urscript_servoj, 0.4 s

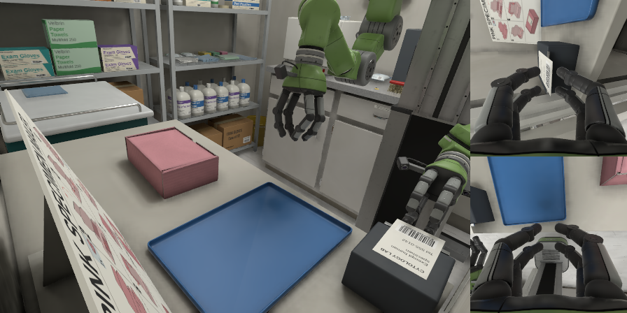R joints -8 -19 64 77 134 137 -128, 504 -113 1037, 24 13 -96, -3 -99 -14, 20, tips 19 -18 147, 18 18 146, -18 18 147, -18 -18 147. L joints -18 -56 48 88 105 27 -113, 479 169 966, 95 9 -30, -30 -3 -95, 25, tips 19 20 146, 18 -21 146, -18 -20 146, -18 20 146. Torso joints 811. Base. Camera 1000 256 1279, -58 -67 -46, -77 64 5
servoj([-0.1400, -0.3377, 1.1222, 1.3519, 2.3447, 2.3836, -2.2408]) # right
rq_move(215) # right
set_thumb([0.019, -0.018, 0.147]) # right
set_index([0.018, 0.018, 0.146]) # right
set_middle([-0.018, 0.018, 0.147]) # right
set_ring([-0.018, -0.018, 0.147]) # right
servoj([-0.3075, -0.9699, 0.8298, 1.5377, 1.8288, 0.4749, -1.9726]) # left
rq_move(205) # left
set_thumb([0.019, 0.020, 0.146]) # left
set_index([0.018, -0.021, 0.146]) # left
set_middle([-0.018, -0.020, 0.146]) # left
set_ring([-0.018, 0.020, 0.146]) # left
set_torso([0.811])
set_base([0.000, 0.000, 0.0000])

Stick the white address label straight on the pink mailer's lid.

rq_move(214) # right
servoj([-0.2637, -0.9156, 0.8498, 1.4585, 1.8725, 0.4257, -1.9994]) # left
rq_move(231) # left
set_thumb([0.019, 0.015, 0.146]) # left
set_index([0.018, -0.015, 0.145]) # left
set_middle([-0.018, -0.014, 0.145]) # left
set_ring([-0.018, 0.014, 0.145]) # left
set_base([0.000, 0.000, 0.0001])
